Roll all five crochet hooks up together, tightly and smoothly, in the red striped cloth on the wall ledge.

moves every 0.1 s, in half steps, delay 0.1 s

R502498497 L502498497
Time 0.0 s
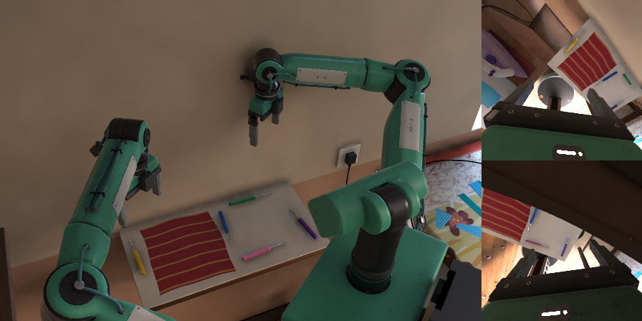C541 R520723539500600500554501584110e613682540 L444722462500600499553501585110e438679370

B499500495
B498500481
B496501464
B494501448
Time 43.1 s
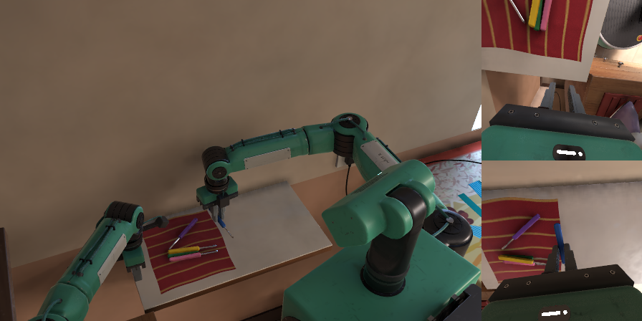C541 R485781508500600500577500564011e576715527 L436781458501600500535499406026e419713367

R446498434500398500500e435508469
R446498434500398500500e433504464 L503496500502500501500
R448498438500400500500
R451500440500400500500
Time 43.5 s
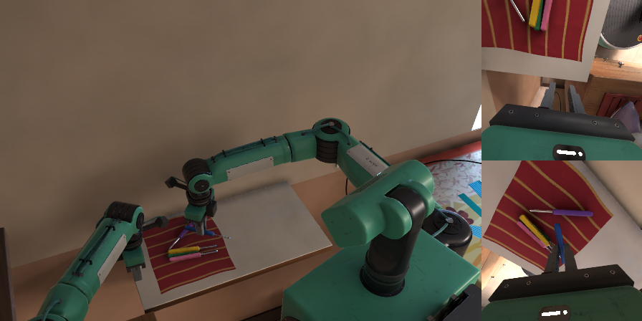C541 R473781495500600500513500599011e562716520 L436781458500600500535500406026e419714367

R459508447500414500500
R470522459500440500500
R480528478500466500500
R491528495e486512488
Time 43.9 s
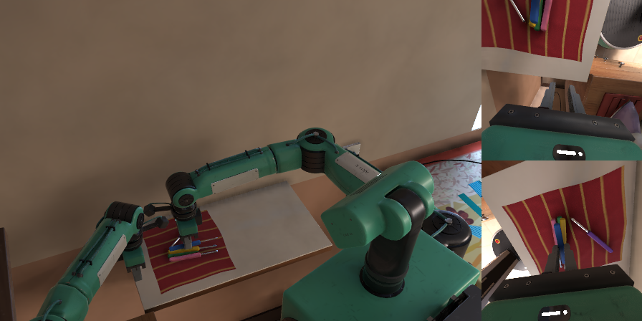C541 R465785486500600500467500594011e554720514 L436781458500600500535500406026e419713367

R499518504
R503508503
hold
hold
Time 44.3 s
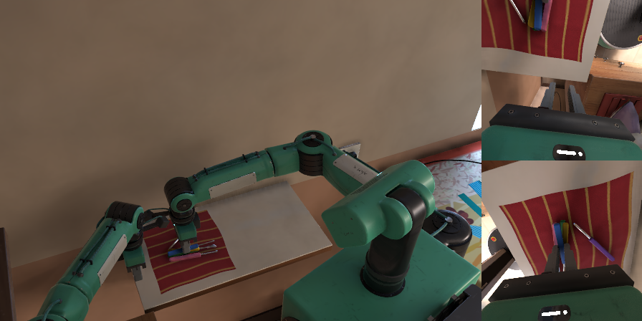C541 R465787487500600500465500594011e553720514 L436781458500600500535500406026e419713367

R503492497
R505484494
R510482482
R515488470
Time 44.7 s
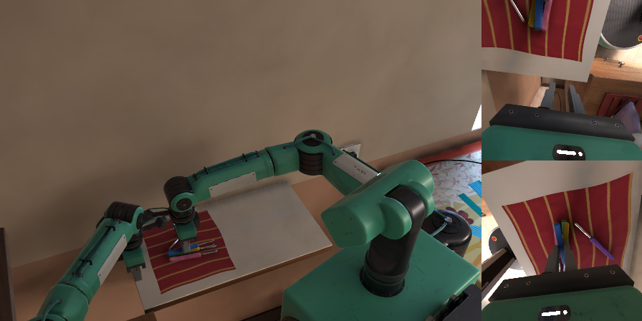C541 R465786485500600500466500594011e554719514 L436781458501600500535500406026e419713367

R517496462
R517506462
R512518473
R507526485
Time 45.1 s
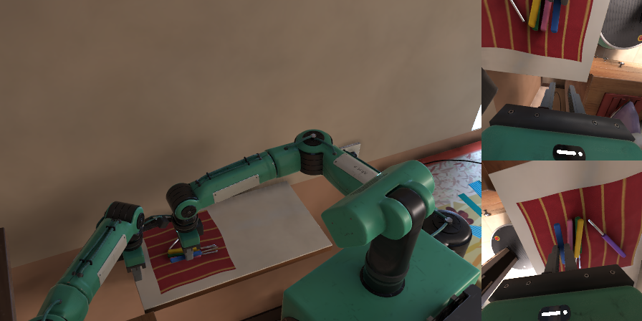C541 R468787478500600500466500594011e553720514 L436781458500600500535500406026e419713367

R505528494
R504526498
R502516501
R500504503
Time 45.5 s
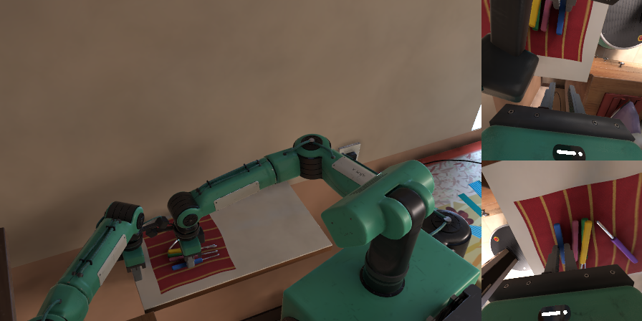C541 R468792477500600500466500594011e553723513 L436781458500600500535500406026e419713367

R499498507
R500498513
R500498513e498498499
R498498512e498494499
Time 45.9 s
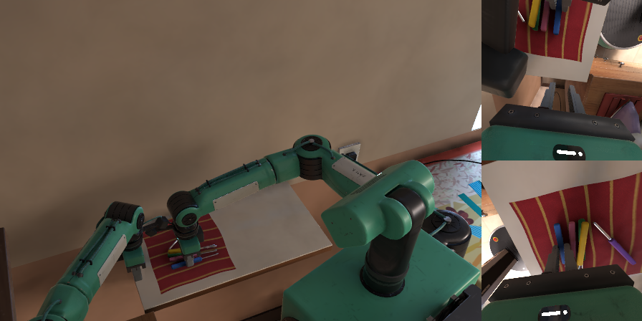C541 R467792479500600500466500594011e553723513 L436781458500600500535500406026e419713367

R499498507
R499498504
R500492503
R503490500
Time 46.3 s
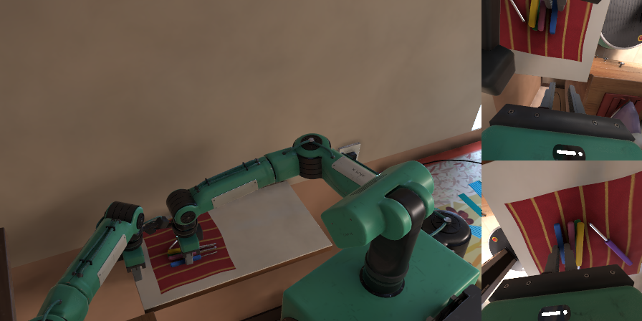C541 R467792481500600500466500594011e553722513 L436781458500600500535500406026e419713367

R503488500
R502488501
R500492506
R501498508
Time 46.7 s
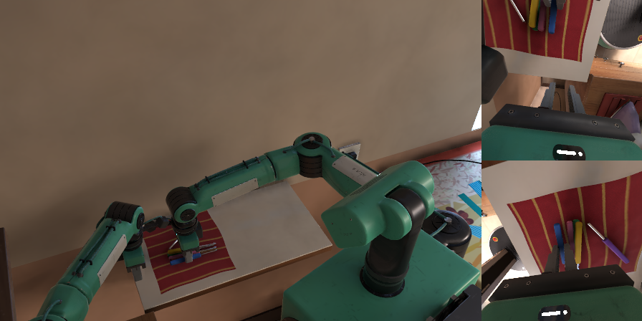C541 R466790481500600500466500594011e553722513 L436781458500600500535500406026e419713367

R501500508
R499500507
hold
R503498500
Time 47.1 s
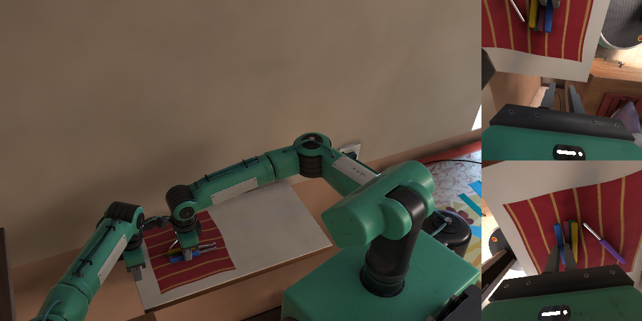C541 R466791483500600500466500594011e553722513 L436781458500600500535500406026e419713367

hold
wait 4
R504498501
hold
hold
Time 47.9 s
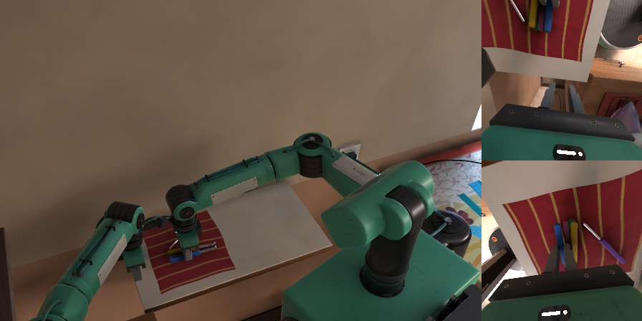C541 R466791483500600500466500594011e554722514 L436781458500600500535500406026e419713367

hold
R503498500500500500505
hold
hold
hold
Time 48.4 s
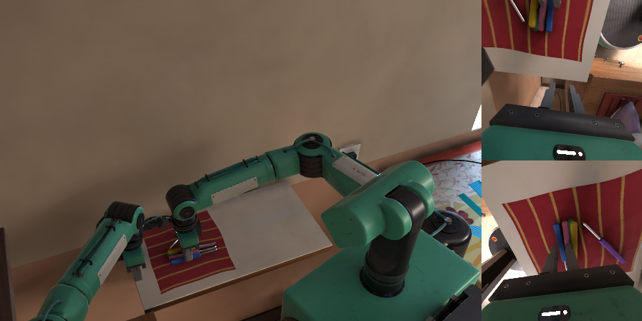C541 R466791483500600500466500594016e554722514 L436781458500600500535500406026e419713367

R503488497
R503474497
R501462508502490501500
R501460530502474501500
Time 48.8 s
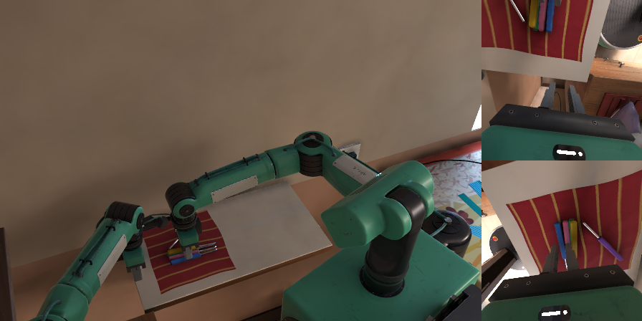C541 R466787483500600501463499593016e554720514 L436781458500600500535500406026e419713367

R496466557500456500500
R492484577501440498500 L503498500
R490500589503432500500e505498504
R490508586503432500500
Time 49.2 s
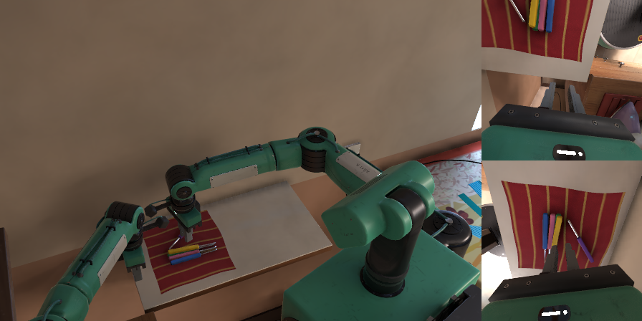C541 R464783498500600501430499572016e556718516 L436781458500600500535500406026e419713367

R493512564503448500500
R498524533500472500500
R501522511
R503512503502500501500
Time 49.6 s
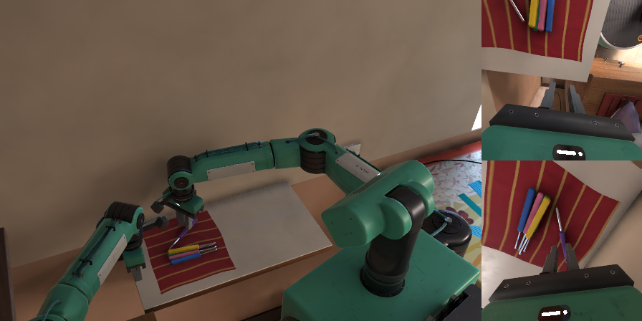C541 R463787507500600501415499552016e556721516 L436781458500600500535500406026e419713367

hold
hold
hold
R497508495498500499510
R491518489
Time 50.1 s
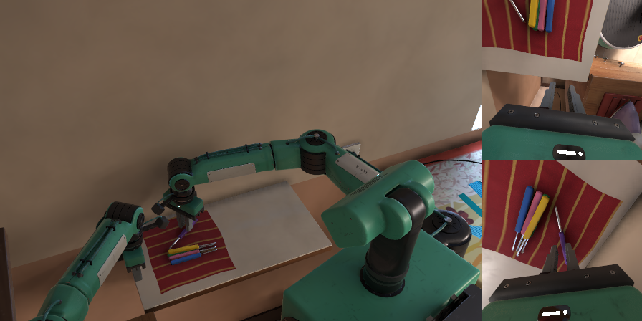C541 R463788507499600502415498553016e555721515 L436781458500600500535500406026e419713367

R488524487497500500500
R489522488
R495514493
R501504496500500500500
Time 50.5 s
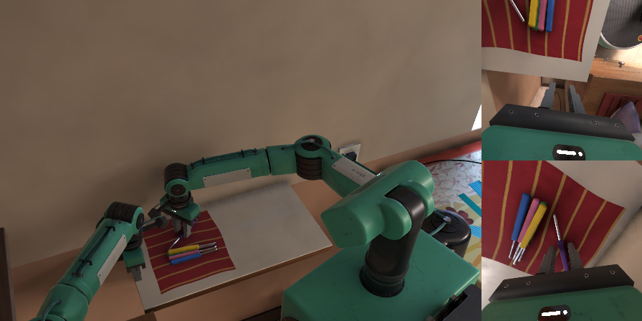C541 R460793505500600500415500553026e553725513 L436781458500600500535500406026e419713367

hold
hold
R503498500500500500483
hold
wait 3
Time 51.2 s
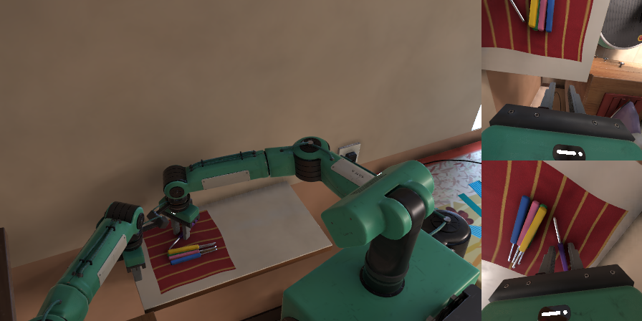C541 R460793504500600500415500553018e553725513 L436781458500600500535500406026e419713367

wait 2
R503498500500500500497
R503494500
R503482500
R503464497500502500500
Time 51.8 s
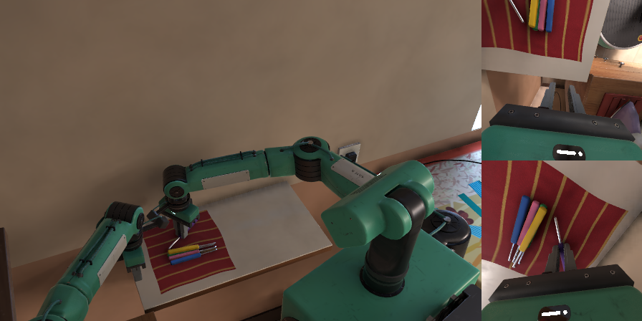C541 R460792504500600500415500553010e553724513 L436781458500600500535500406026e419713367

R504446483500512500500e500470500
R505440460499526502500
R504456427502558501500
R506482403500584500500
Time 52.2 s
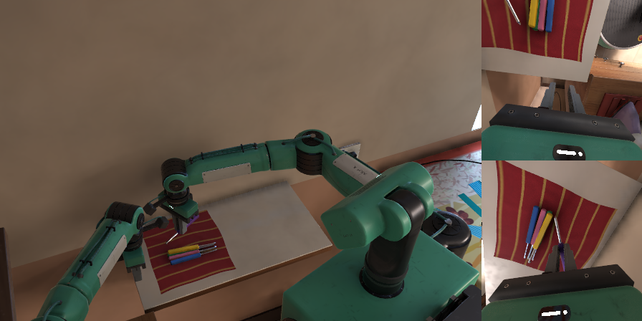C541 R460781497500600500429499570010e552718513 L436781458500600500535500406026e419714367

R506510406499580502500e476504482
R504524433499558502500
R502530467500530500500
R501528493
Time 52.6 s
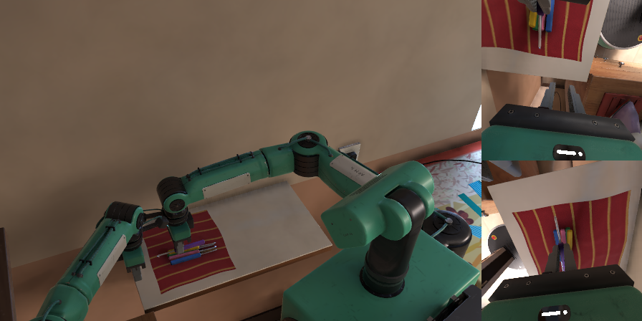C541 R461786482500600501465499594010e549719510 L436781458500600500535500406026e419713367

R500516506
hold
hold
hold
R504498498499500502514 L503498500500500500497
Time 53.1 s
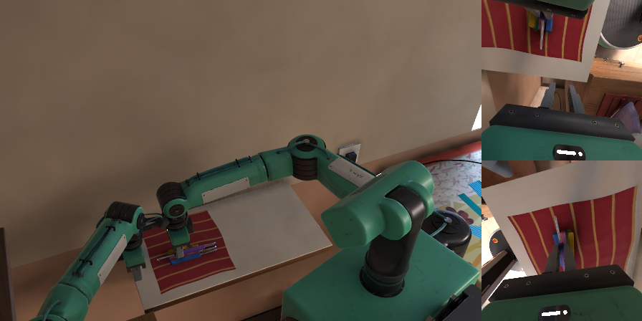C541 R460788482500600501465499594010e549721510 L436781458500600500535500406026e419713367

L503498500500500500497
R503498500500500500500
hold
R503490500
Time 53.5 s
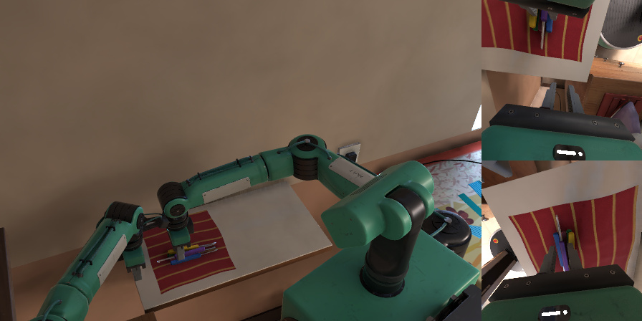C541 R460788482500600500465500594024e549721510 L436781458501600500535500406023e419713367

R503476500
R519466493 L510498501
R549462479 L524498499
R582470465e547478537 L551500501
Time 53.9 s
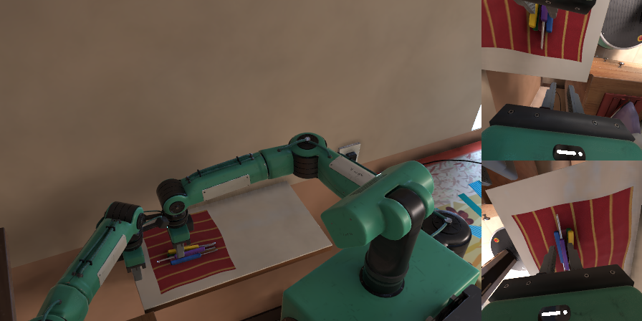C541 R463783481500600500465500594024e552718513 L437781458501600500535500406023e419713367

R605484453e555484541 L584502503
R607504451e551496535 L597512503
R593526458e542512528 L590530502
R564538471e527520518 L564540502
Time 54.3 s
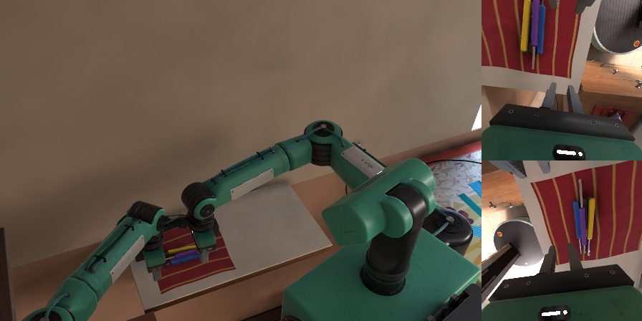C541 R483782472499600501465499594024e563716520 L453783458500600500535500406023e420714374

R529538485 L530538502
R510530495 L511528499
L501512498
hold
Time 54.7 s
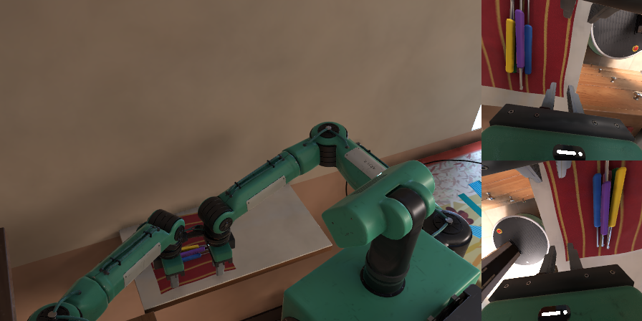C541 R488789469500600501465500594024e565719521 L459790459501600500535500406023e420718376

hold
hold
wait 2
L503496500
L504496501
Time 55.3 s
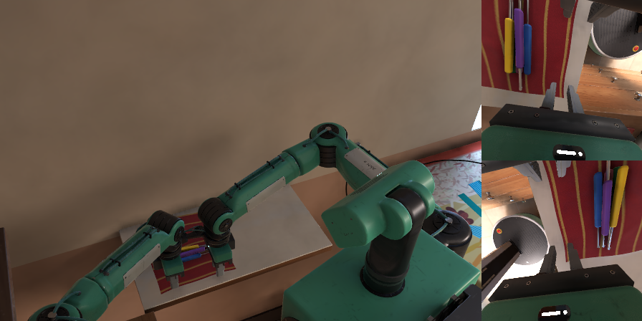C541 R488789470500600500465500594024e565719521 L459790459501600500535500406023e420717376

hold
hold
hold
R502504501 L503504500
R499516507 L502516501
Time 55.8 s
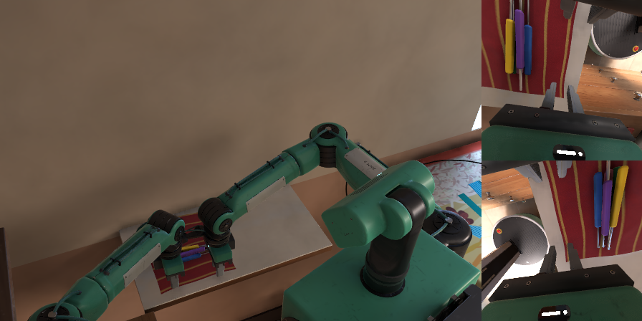C541 R488789470500600500465500594024e565719521 L459790459501600500535500406023e420718376

R498524512 L500524503
R497526513 L500526503
R499520510 L502520501
R502512504 L503512500
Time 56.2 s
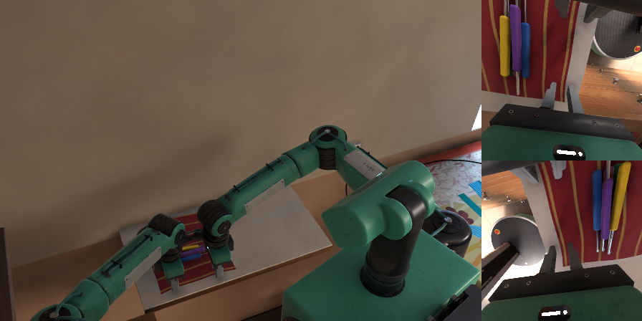C541 R487794472500600500465500594024e565723521 L459795460501600500535500406023e420720377

R502506501
hold
R503504500
hold
hold
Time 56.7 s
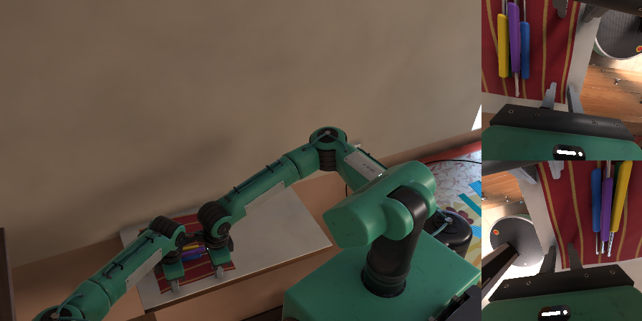C541 R487794472500600501465499594024e565723521 L459796460500600501535501406023e420720377

R503504500500500500476 L503504500498500499477
hold
R503504500
hold
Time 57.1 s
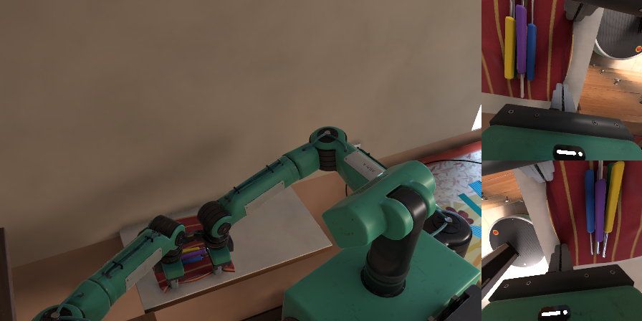C541 R487794472500600501465499594002e565723521 L459796460500600500535500406002e420720377

hold
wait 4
R504498498 L504498495
R505492497 L505492491
R508488488 L509488484
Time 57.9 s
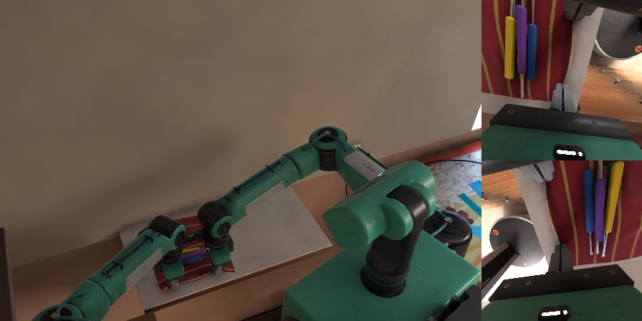C541 R487794472500600501465499594002e565722521 L459795459501600500535500406002e420720377

R511486478 L512486476
R511490475 L512490476
R508494481 L508494481
hold
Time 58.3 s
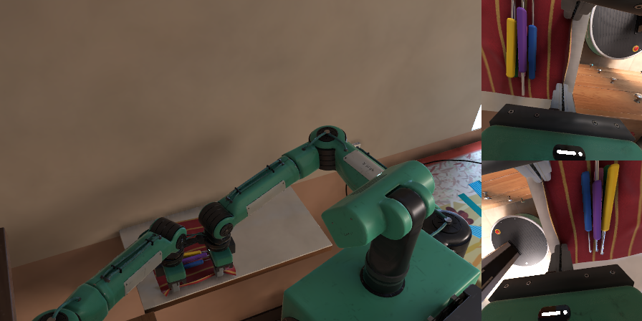C541 R489792468500600501465499594002e564722521 L461793455501600500535500406002e420720373

L503498497
R503500500
hold
R503498500 L503496500
R500488506 L499486507
